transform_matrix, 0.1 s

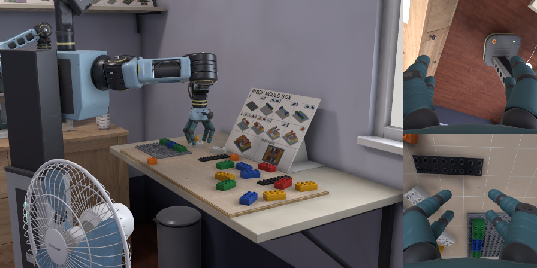R 435 -303 85, -1 2 -100, -91 41 1, 52, tips 19 -34 131, 19 34 131, -19 34 131, -19 -34 131. L 286 420 299, 0 0 -100, 0 -100 0, 112, tips 19 66 131, 19 -66 131, -19 -66 131, -19 66 131. Base. Camera -1062 -1314 510, 81 54 -22, 55 -83 -1
right matrix: -0.405 -0.914 -0.006 0.435 -0.914 0.405 0.018 -0.303 -0.014 0.012 -1.000 0.085; gripper: 0.052; thumb: 0.019 -0.034 0.131; index: 0.019 0.034 0.131; middle: -0.019 0.034 0.131; ring: -0.019 -0.034 0.131
left matrix: 1.000 0.001 0.000 0.286 0.001 -1.000 -0.002 0.420 0.000 0.002 -1.000 0.299; gripper: 0.112; thumb: 0.019 0.066 0.131; index: 0.019 -0.066 0.131; middle: -0.019 -0.066 0.131; ring: -0.019 0.066 0.131
base: 0.000 0.000 0.000

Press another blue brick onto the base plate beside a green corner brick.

right matrix: -0.413 -0.911 -0.009 0.417 -0.911 0.413 0.006 -0.378 -0.001 0.010 -1.000 0.086; thumb: 0.019 -0.035 0.131; middle: -0.019 0.035 0.131
left matrix: 1.000 0.001 0.000 0.286 0.001 -1.000 -0.001 0.420 0.000 0.001 -1.000 0.299
